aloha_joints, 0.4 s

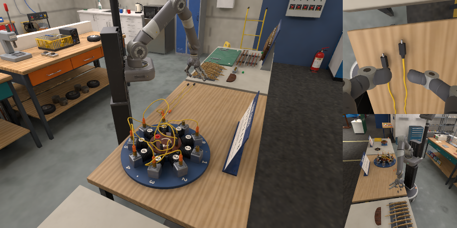R joints -14 42 17 109 -33 37 81, 519 239 922, 1 -2 -100, 72 -69 2, 24, tips 0 -25 158, 30 125 157, 0 22 160, -30 125 156. Torso joints 867. Base. Camera 65 -1372 1644, 13 82 -56, 99 -16 0
[-0.249, 0.740, 0.292, 1.896, -0.577, 0.653, 1.411, 0.16, 0.000, -0.025, 0.158, 0.030, 0.125, 0.157, 0.000, 0.022, 0.160, -0.030, 0.125, 0.156, 0.867, 0.000, 0.000, 0.000]

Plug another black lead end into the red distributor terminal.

[-0.268, 0.772, 0.273, 1.880, -0.587, 0.619, 1.428, 0.16, 0.000, -0.025, 0.158, 0.030, 0.125, 0.157, 0.000, 0.022, 0.160, -0.030, 0.126, 0.156, 0.867, 0.000, 0.000, 0.000]
